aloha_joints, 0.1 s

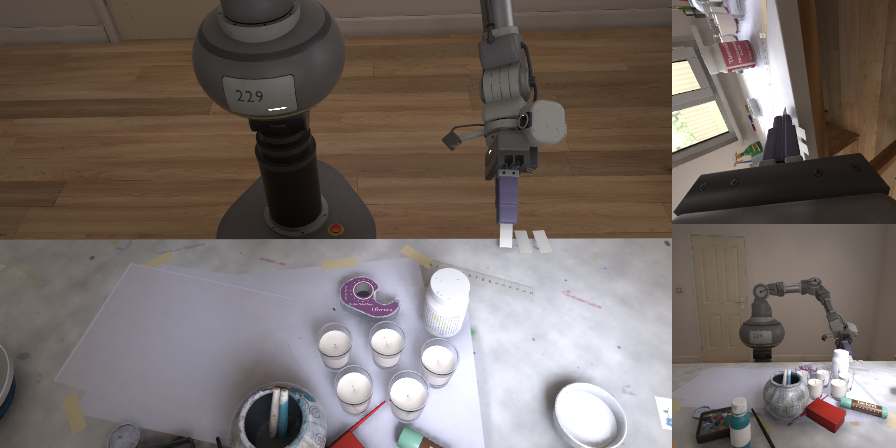R joints -90 79 -41 90 -68 23 62, 472 437 32, 88 -5 -47, -47 3 -88, 0. Torso joints 98. Camera 993 216 637, -64 -6 -77, -4 100 -5
[-1.573, 1.373, -0.719, 1.572, -1.195, 0.405, 1.075, 0.00, 0.098]

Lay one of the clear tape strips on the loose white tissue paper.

[-1.501, 1.249, -0.650, 1.603, -1.174, 0.370, 0.935, 0.01, 0.098]
